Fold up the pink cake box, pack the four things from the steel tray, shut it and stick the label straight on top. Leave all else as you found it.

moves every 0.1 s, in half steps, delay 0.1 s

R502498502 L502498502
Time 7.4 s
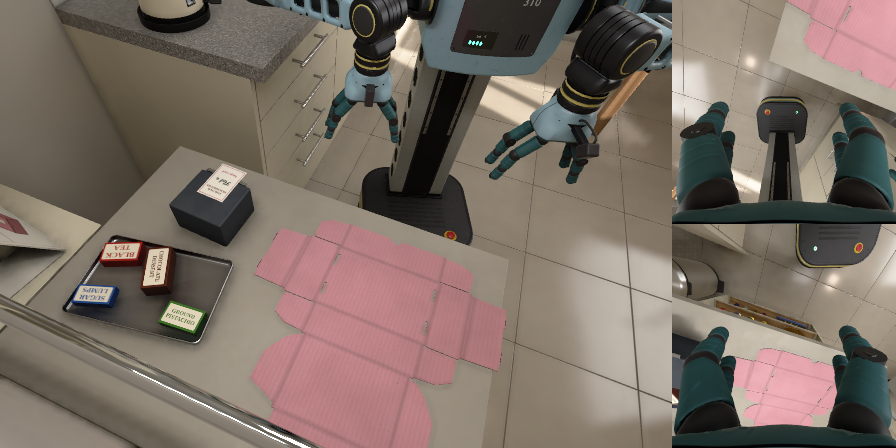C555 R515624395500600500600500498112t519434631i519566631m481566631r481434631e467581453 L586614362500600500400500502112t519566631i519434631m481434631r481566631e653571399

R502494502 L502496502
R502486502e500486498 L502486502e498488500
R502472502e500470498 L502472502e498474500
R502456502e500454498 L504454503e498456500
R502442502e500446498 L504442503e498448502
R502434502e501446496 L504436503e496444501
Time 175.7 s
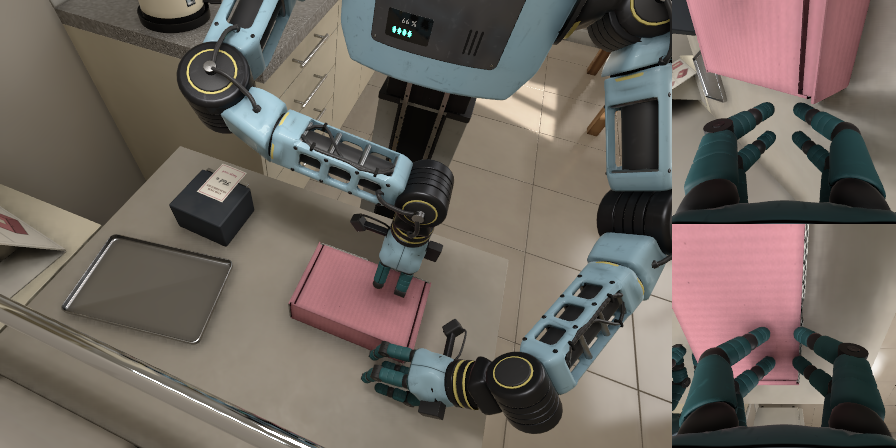C555 R529648326500600499537501593022t519479630i519517629m481517629r481483629e461580359 L521655286436572526567570473019t518517631i519482631m481483631r481517631e609600326

Rt500491502i500513503m500513503 L500498502
Rt500490502i500514503m500514503r500492502
Ri500512502m500515502r500494501
Rt500494501i500503501m500517503r500498501
Rt500495501i500499500m500518503
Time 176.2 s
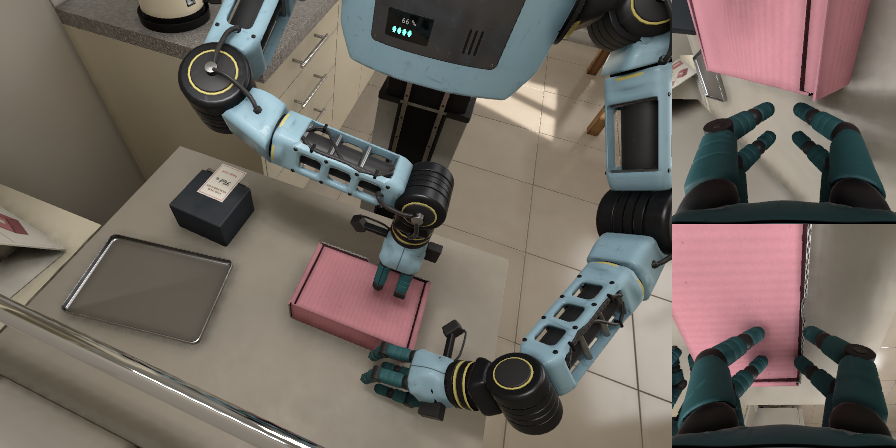C555 R529648326500600500538500593042t519472631i519530631m481520629r481473631e461580359 L521655286436572526567570473019t518517631i519482631m481483631r481517631e609599326

Rm500518503
Rm500519502r500498500 L500498502
R499498504m500520502e500490498 L500490502e496490497
R499486506t500497500i500499500m500521502e500476498 L500478502e496478497
R499466504t500498500m500520502r500501500e500460498 L500460502e498462498
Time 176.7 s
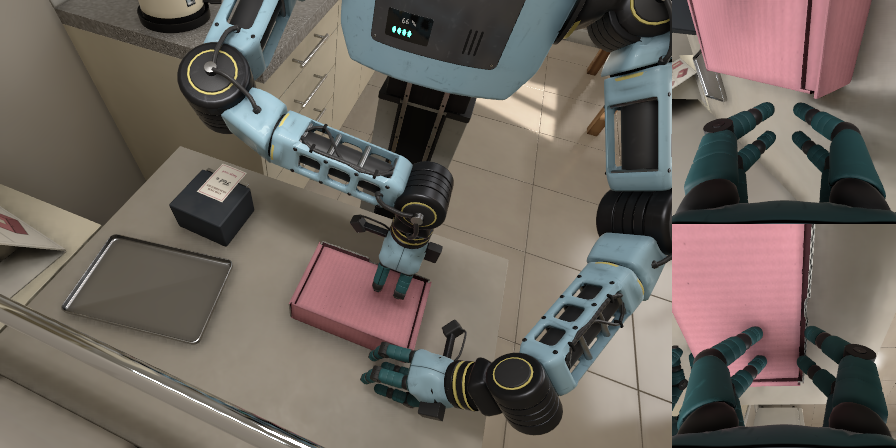C555 R529648326500600500538500593043t518470632i519529631m481524630r481471631e461579359 L521655286436572526567570473019t518517631i519482631m481483631r481517631e609599326

R500446502t500502499m500509500r500501500e498450498 L500444502e500452498
R500440502t500504500m500493500e498448500 L499440504e500448498
R500440502m500488499e500448500 L500440502e498448498
R500444502t500502500m500488499e500448500 L500446502e498448500
R500448502e500448500 L500448502e496448499
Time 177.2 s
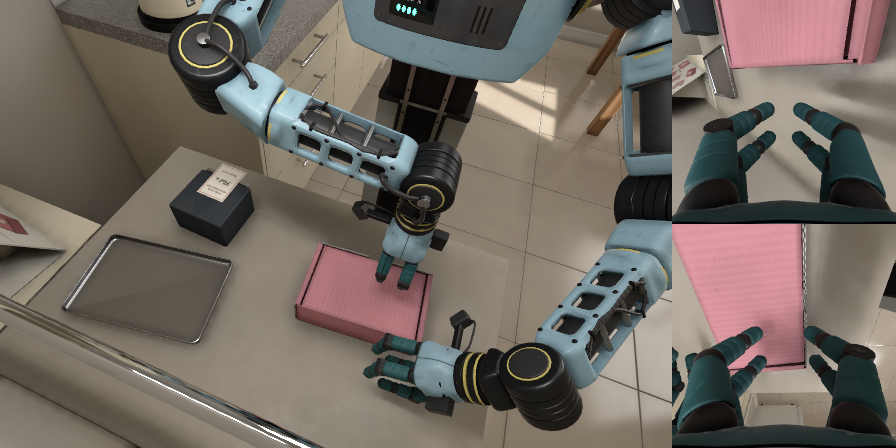C555 R529638326500600500537500593042t519471631i519529632m481535632r481472631e461570358 L521644286436572526567570473019t518517631i519482631m481483631r481517631e610590326

R499448504e500448500 L500448502e496448499
R499448504e500450500 L499448504e496448499
R499450504e500450500 L499450504e496450501
R500450502e502450500 L499450504e496450501
R500456502e502452500 L500456502e494450501
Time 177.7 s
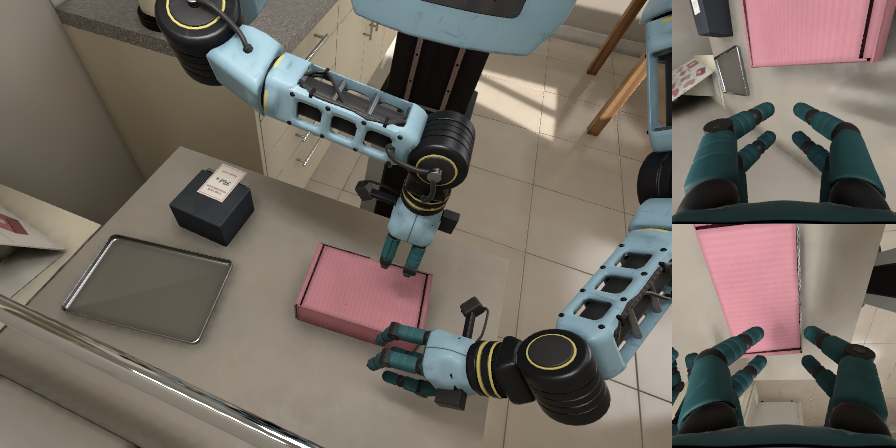C555 R529627326500600500537500593041t519472631i519529632m481528631r481472631e461559358 L521633286436572526567570473019t518517631i519482631m481483631r481517631e610579326

R500468502e504462501 L500468502e492458500
hold
hold
hold
hold
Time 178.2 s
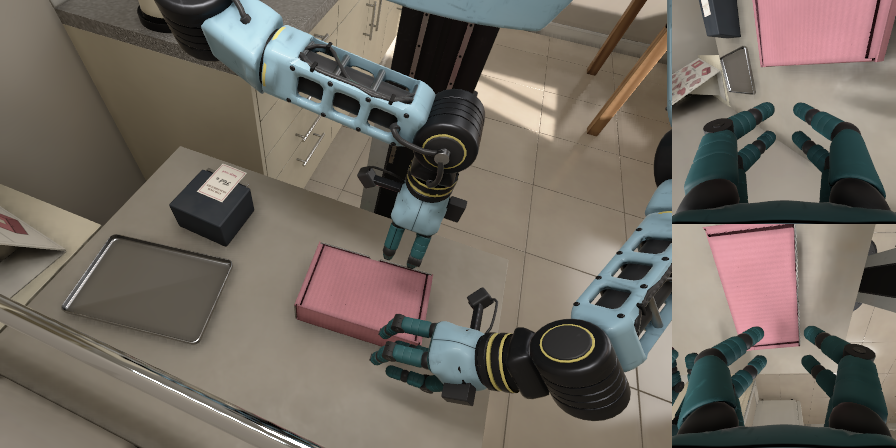C555 R529621326500600500537500593041t519472631i519529632m481528631r481472631e462552359 L521628286436572526567570473019t518517631i519482631m481483631r481517631e609572326

hold
R462510535487500506500t500505500i500494500m500496500r500505500 L511498504501500496500t500494500i500504501m500505500r500495500
R428522567473502513500m500495500 L523498507500500492500
R399532596462502517500t500502500i500498499m500498500r500502500 L527500509501498486500t500494500i500505500m500505500r500494500
R392532603460502519500t500506498i500490497m500491498r500509498 L520500514501498484500t500494500i500506500m500505500r500494500
R392532605460500517500t500501500i500498500m500499500r500501500 L513502515503498484500t500494500i500506500m500505500r500494500
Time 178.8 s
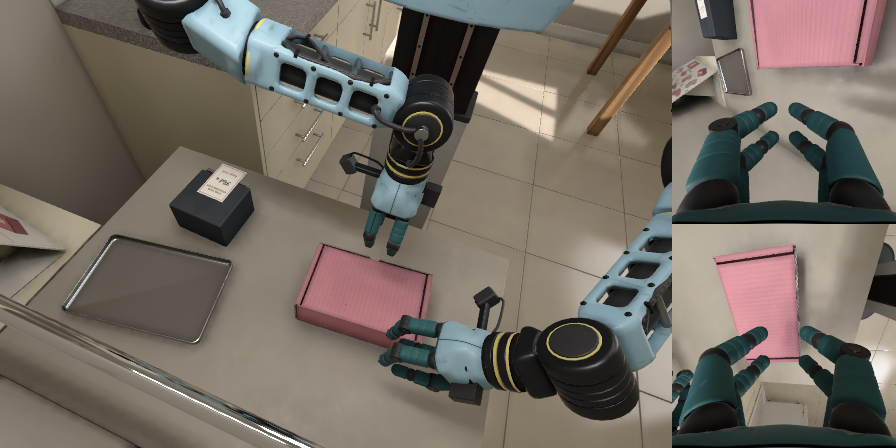C555 R520624334494599488538513592032t519476631i519524631m481525631r481475631e452552363 L524628286438574526569567474010t518512632i519486631m481487631r481513631e611571326

R392530603460500519500t500506499i500491498m500492498r500509498 L513502515503498484500t500494500i500506500m500505500r500494500
R394530603460502519500t500499501i500503501m500502501r500498501 L513502517503498484500i500506500m500505500r500495500
R394528603460502519500e434520595 L511502518502498482500t500497498i500504498m500504498r500496498
R394524603458502516500e433530632 L509502518502498482500t500490495i500515493m500514493r500486493
R394522603458502518500e435534666 L507502518502498482500t500495498i500507497m500506497r500494497
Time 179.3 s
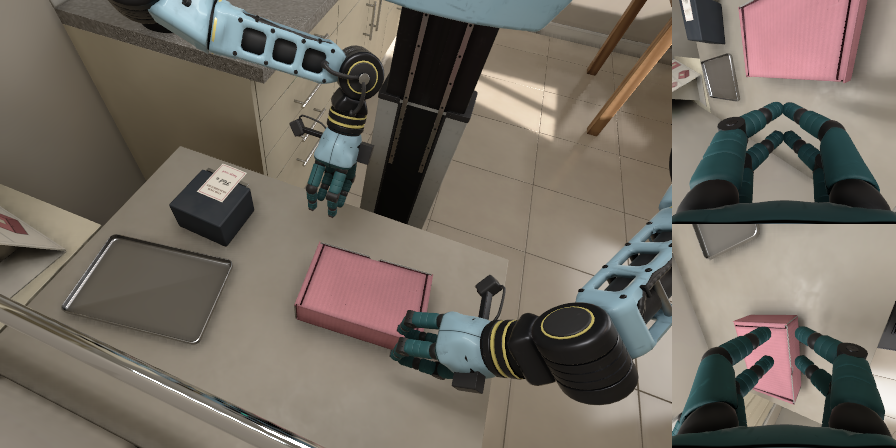C555 R496631354482590459535545583026t519478631i519520631m481521631r481479631e435554379 L527629290447581527577559476000t518505632i519492632m481493631r481506632e613570325

R392518605458502518500t500499500e444520689 L507502518503498484500i500506498m500505498r500495498
R392514605457502520500e460500692 L507502518503498484500
R390510605457502520500e474478682 L509502518503500484500t500497498
R390510605457502520500e489466657 L509504518503500484500i500506497m500505498
R392512603459502520500e500468622 L509504516501498484500
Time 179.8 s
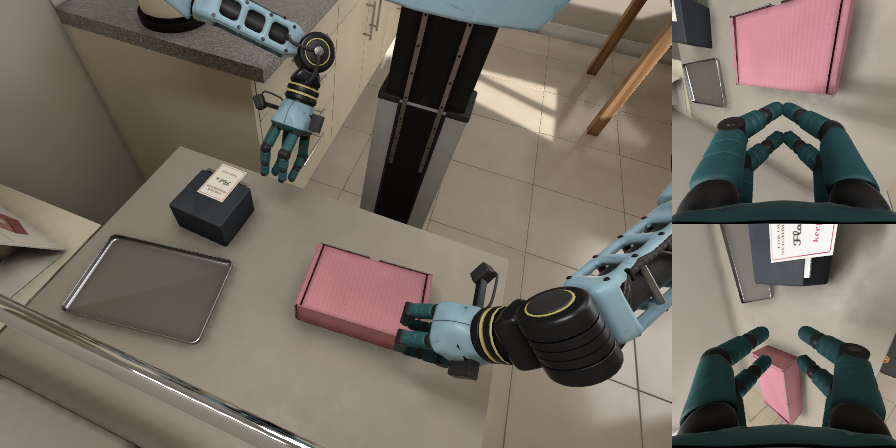C555 R473634375472570435529571564030t519477631i519523631m481523631r481477631e424556417 L529630293457586528584549478000t518505631i519492632m481493631r481506631e612569324

R401520597462500519500e510482585 L509502516502498482500i500505497m500504498r500496498
R430544576471498515500e518518542 L509502516502498482500i500505498
R461564553480498508500 L509502516503498484500
R484556527491500504500 Lt500497499i500505498
L505502507501500494500
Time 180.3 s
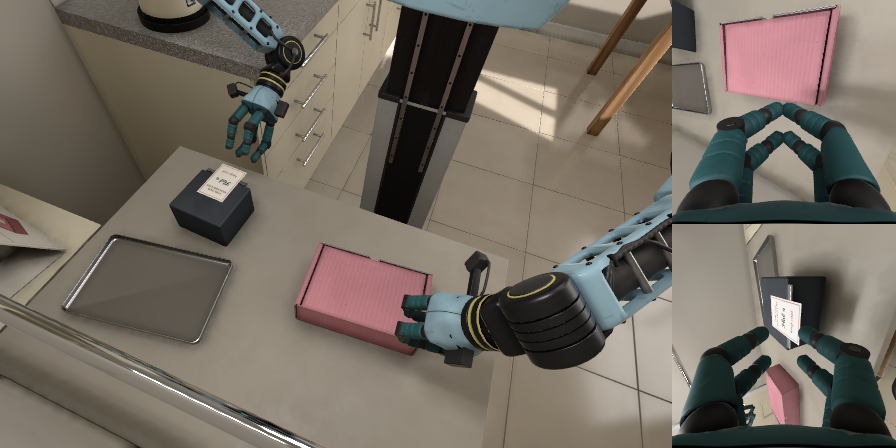C555 R454641393465548420520588544030t519477631i519523631m481523631r481477631e426555434 L531630296468590529590539480000t518505631i519492631m481493631r481506631e611568323

hold
Li500504498
Lt500498499
R500502500t500505500i500495500m500495500r500506500 L502498500
R491510492
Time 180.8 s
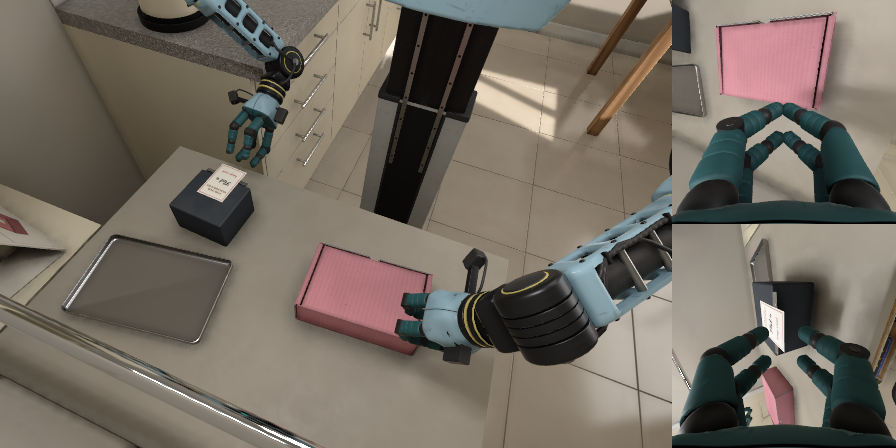C555 R453645394464547419519588543030t519477631i519523631m481523631r481477631e427559433 L531631297470591529591536480000t518505631i519492631m481493631r481506631e611568323

R481518482t500505500i500495500m500495500
R474518468t500505500i500495500m500495500r500506500 Lm500504498
R477512463t500505500i500495500m500495500r500506500
R485506471t500505500i500495500m500495500r500506500
Rt500505500i500495500m500495500r500506500 Lr500497498
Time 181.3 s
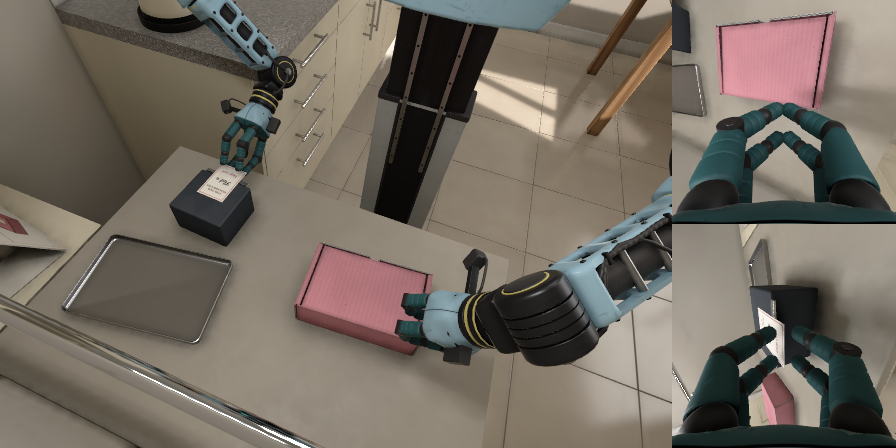C555 R449648389464547419519588543014t518485631i519515631m481515631r481486631e427559432 L531631297470591529591536480000t518505631i519492631m481493630r481506631e611568323

Rt500505500i500495500m500495500r500506500 Lm500503498
Rt500505500i500495500m500495500r500506500
Rt500505500i500495500m500495500r500506500
Rt500505500i500495500m500495500r500501500
Rt500501499i500498499m500498499r500503498
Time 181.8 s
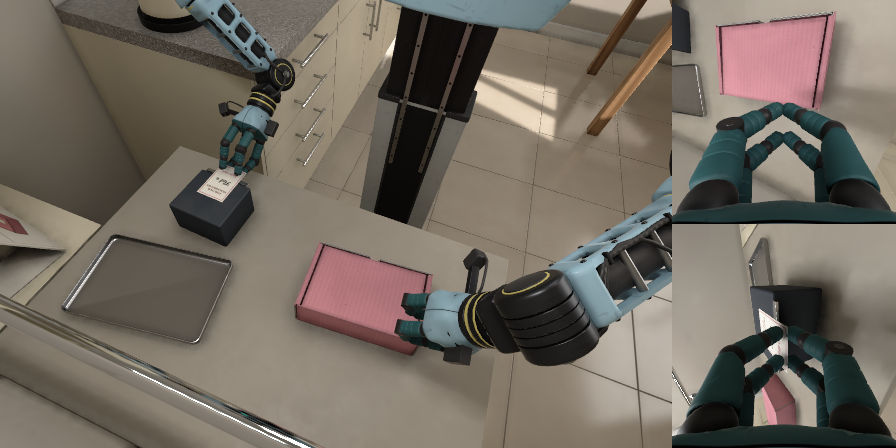C555 R448648388464547419519588543001t518492632i519509631m481509631r481492632e427558431 L531631297470591529591536480000t518505631i519492631m481493630r481506630e611568323

Rt500508495i500487493m500487493r500515492
Rt500516491i500477486m500477486r500526484
R500498500t500520488i500471481m500471481r500532479
R500488498504500499500t500519489i500473482m500473482 Lt500498499i500503498
R497474493509500496500t500518490m500474483r500530480
